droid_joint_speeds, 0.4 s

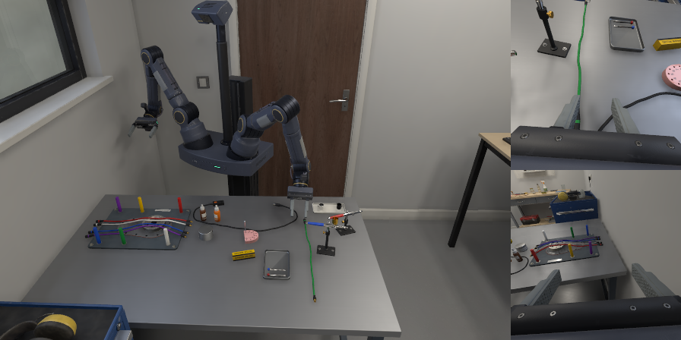R joints 89 11 -7 135 64 80 11, 237 -383 244, 90 30 -33, 32 -95 1, 110. L joints 49 44 -37 120 122 62 19, 279 552 56, 69 25 -67, 38 -93 4, 48. Torso joints 581. Base. Camera 1440 993 972, -76 -43 -49, -48 88 -3

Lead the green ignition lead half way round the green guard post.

[0.00, 0.00, 0.00, 0.00, 0.00, 0.00, 0.00, 0.00, 0.02, 0.02, -0.01, -0.10, 0.09, -0.08, 0.04, 0.56, 0.000, 0.000, 0.000, 0.000]
